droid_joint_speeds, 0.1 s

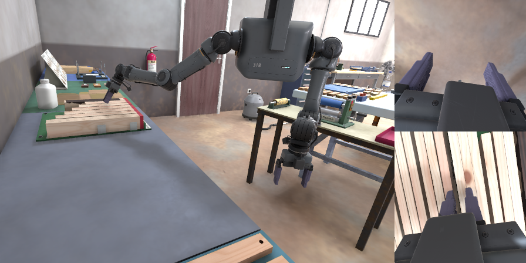R joints -4 48 133 54 -1 -81 -65, -128 -915 116, 26 -43 -86, -85 -53 1, 20. L joints 11 -6 -23 91 -3 -104 27, 460 53 26, 0 0 -100, 0 -100 0, 94. Torso joints 542. Base. Camera 1243 -275 489, -93 -4 -35, -7 99 7

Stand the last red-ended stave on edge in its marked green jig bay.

[0.38, -0.13, -0.50, 0.79, 0.04, -0.52, 0.20, 0.36, 0.00, 0.00, 0.00, 0.00, 0.00, 0.00, 0.00, 0.00, 0.000, 0.000, 0.000, 0.00]
